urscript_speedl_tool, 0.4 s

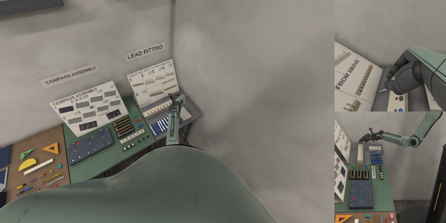R 67 793 695, -38 55 74, 91 7 41, 0, tips 19 44 149, 22 69 150, 8 53 82, -14 49 76. Base. Head 14 56. Camera 1689, 0 83 56, 100 0 0

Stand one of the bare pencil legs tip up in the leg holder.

speedl(in_tool([0.001, 0.002, 0.053, -0.13, -1.08, -0.06]), a=5)
rq_move(250)
set_thumb([0.000, 0.000, 0.000])
set_index([0.000, 0.000, 0.000])
set_middle([0.000, 0.000, 0.005])
set_ring([0.000, 0.000, 0.003])
set_base([0.000, 0.000, 0.000])
set_head([0.00, 0.00])
